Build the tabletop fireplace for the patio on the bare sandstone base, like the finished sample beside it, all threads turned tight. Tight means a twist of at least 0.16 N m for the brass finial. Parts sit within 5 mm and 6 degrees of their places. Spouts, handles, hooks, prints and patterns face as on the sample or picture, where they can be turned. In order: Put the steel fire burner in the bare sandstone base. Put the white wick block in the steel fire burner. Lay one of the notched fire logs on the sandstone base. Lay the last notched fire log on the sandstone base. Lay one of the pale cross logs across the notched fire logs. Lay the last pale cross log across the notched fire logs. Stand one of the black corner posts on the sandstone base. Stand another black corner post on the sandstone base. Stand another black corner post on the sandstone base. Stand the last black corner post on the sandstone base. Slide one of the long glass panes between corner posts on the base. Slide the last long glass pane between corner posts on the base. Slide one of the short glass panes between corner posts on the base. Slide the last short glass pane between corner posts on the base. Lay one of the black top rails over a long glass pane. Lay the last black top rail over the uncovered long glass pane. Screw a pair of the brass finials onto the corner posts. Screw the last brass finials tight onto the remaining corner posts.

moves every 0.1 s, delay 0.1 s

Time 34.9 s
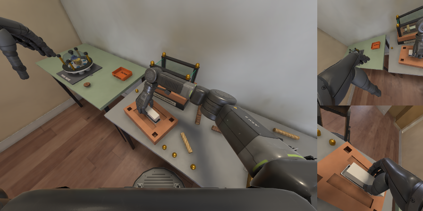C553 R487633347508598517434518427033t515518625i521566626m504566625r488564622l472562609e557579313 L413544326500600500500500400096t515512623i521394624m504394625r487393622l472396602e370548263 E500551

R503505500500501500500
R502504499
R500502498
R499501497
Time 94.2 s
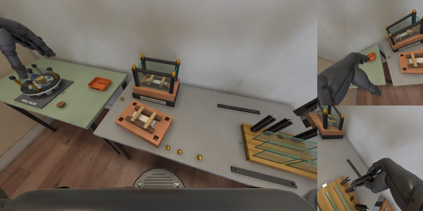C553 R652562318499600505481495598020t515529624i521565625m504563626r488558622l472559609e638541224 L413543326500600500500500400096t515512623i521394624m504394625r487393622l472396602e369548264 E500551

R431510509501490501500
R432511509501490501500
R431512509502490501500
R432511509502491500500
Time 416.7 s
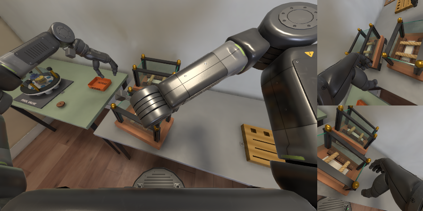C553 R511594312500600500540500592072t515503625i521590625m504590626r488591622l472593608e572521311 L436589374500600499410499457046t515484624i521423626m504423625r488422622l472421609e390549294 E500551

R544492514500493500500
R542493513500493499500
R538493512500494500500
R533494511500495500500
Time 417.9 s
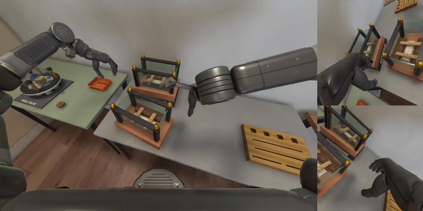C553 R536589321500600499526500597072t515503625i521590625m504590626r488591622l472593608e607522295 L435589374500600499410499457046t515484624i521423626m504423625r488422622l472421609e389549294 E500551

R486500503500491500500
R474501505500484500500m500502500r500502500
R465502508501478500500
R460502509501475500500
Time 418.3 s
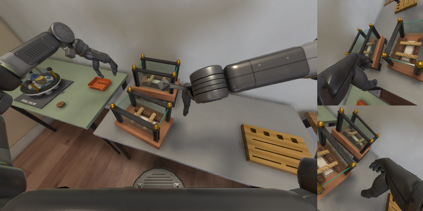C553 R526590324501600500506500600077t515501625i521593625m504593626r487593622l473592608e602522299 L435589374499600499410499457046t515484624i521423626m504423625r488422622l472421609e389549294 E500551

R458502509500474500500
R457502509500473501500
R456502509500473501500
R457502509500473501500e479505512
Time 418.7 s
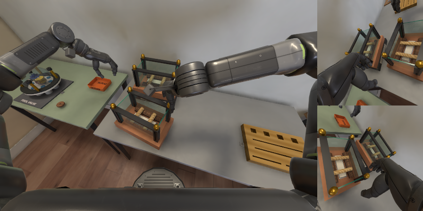C553 R509591328501600500468501595077t515501624i521593625m504593626r487593622l473592608e594525305 L435589374500600499410499457046t515484624i521423626m504423625r488422622l472421609e389549294 E500551

R457502509500473501500e477505512
R458501509501474501500e476507512
R458501509501474501500e475509512
R458503509500474501500e475509511
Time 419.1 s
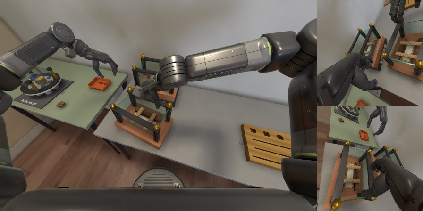C553 R493593332501600500439501579077t515501625i521593625m504593626r487593622l473592608e587527309 L435589374500600499410499457046t515484624i521423626m504423625r488422622l472421609e389549294 E500551

R459507509500474501500
R464515508500477501500
R473526506500482501500
R483536504500489501500
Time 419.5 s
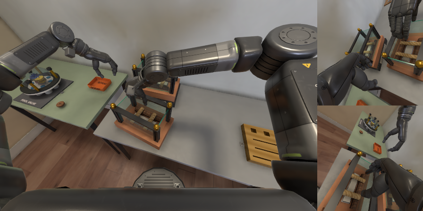C553 R475599336501600500414501551077t515501625i521593625m504593626r487593622l473592608e573534314 L435589373500600499410499457046t515484624i521423626m504423625r488422622l472421609e389549294 E500551

R493542501500495501500e489525506
R499543499
R502543498
R502542499
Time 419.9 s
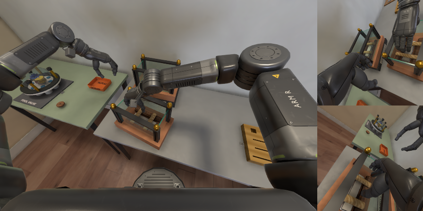C553 R473615336500600500412500547077t515501625i521593625m504593626r487593622l473592608e570542316 L436589373500600499410499457046t515484624i521423626m504423625r488422622l472421609e389549294 E500551

R501537499
R501530499
R501522499501500500500e496514500
R501515499e496508500
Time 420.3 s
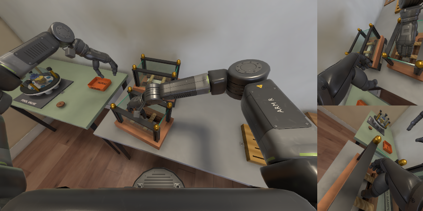C553 R473630336500600500412500547077t515501625i521593625m504593626r487593622l473592608e569555317 L435589373500600499410499457046t515484624i521423626m504423625r488422622l472421609e389549293 E500551

R501507499
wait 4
R501498499
hold
R502498499
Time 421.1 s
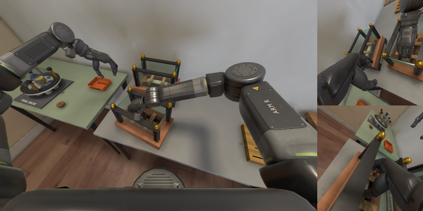C553 R473632337500600500412500547077t515501624i521593625m504593626r487593622l473592608e568556317 L435589373500600499410499457046t515484624i521423626m504423625r488422622l472421609e389549294 E500551

hold
hold
hold
R500503499
R500508499
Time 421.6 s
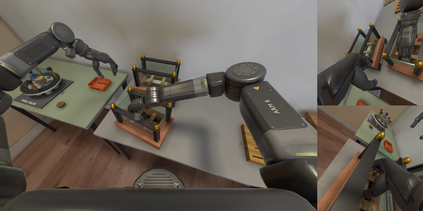C553 R473632337500600500412500547077t515501625i521593625m504593626r487593622l473592608e568555317 L435589373500600499410499457046t515484624i521423626m504423625r488422622l472421609e389549294 E500551

R500510499
R501509499
R501508498
R501506498
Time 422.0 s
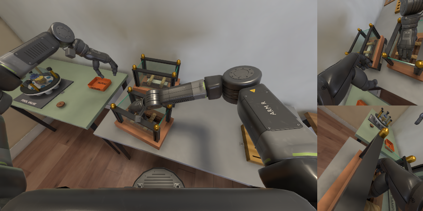C553 R473637336500600500412500547077t515501625i521593625m504593626r487593622l473592608e568559316 L435589373500600499410499457046t515484624i521423626m504423625r488422622l472421609e389549294 E500551

R502503499
R502501499
R503500498
R503499497
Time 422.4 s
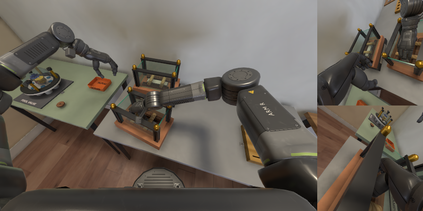C553 R474638336500600500412500547077t515501625i521593625m504593626r487593622l473592608e568560316 L436589373500600499410499457046t515484624i521423626m504423625r488422622l472421609e389549294 E500551

R504498498
R503498498
R503498498
R503498498
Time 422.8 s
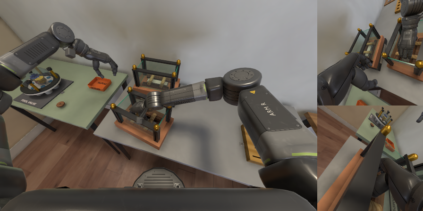C553 R474638336500600500412500547077t515501625i521593625m504593626r487593622l473592608e569560316 L435589373500600499410499457046t515484624i521423626m504423625r488422622l472421609e389549294 E500551

R503497498
hold
R502498498
hold
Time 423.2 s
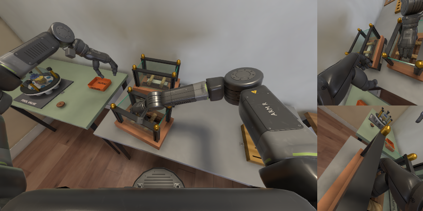C553 R475637336500600500412500547077t515501625i521593625m504593626r487593622l473592608e570560316 L435589373500600499410499457046t515484624i521423626m504423625r488422622l472421609e389549294 E500551

hold
hold
Rt501499500
R501498499
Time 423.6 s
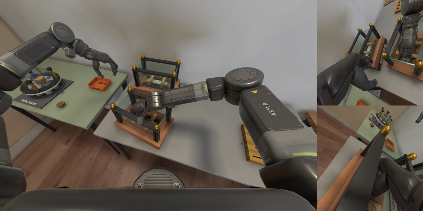C553 R475637335500600500412500547077t515501625i521593625m504593626r487593622l473592608e570560316 L435589373500600499410499457046t515484624i521423626m504423625r488422622l472421609e389549294 E500551

R500493499
R499486500
R499477500e497481502
R500470500e501478501
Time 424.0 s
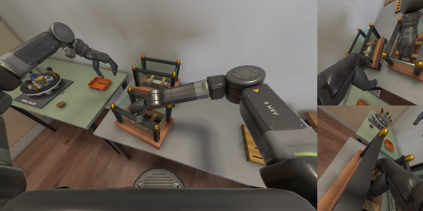C553 R475634336500600500412500547077t515501625i521593625m504593626r487593622l473592608e570558316 L435589373500600499410499457046t515484624i521423626m504423625r488422622l472421609e389549294 E500551

R500462499e503474500
R501456499e504472499 Le501499502
R501452498e503469498
R502450499
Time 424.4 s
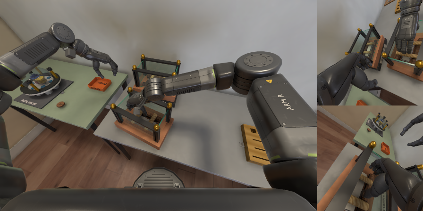C553 R475615336500600500412500548077t515501625i521593625m504593626r487593622l473592608e571544316 L435589373500600499410499457046t515484624i521423626m504423625r488422622l472421609e389549293 E500551

R503449499500501500500
R506450497
R518457493500505500500e517473491
R531465490500509500500e528473487
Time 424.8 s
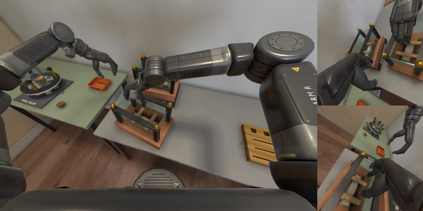C553 R478596335500600501414500550077t515501625i521593625m504593626r487593622l473592608e576532313 L436589373500600499410499457046t515484624i521423626m504423625r488422622l472421609e389549293 E500551

R541478487499512500500
R547486485499514500500
R548492485500514500500
R548493485500514499500
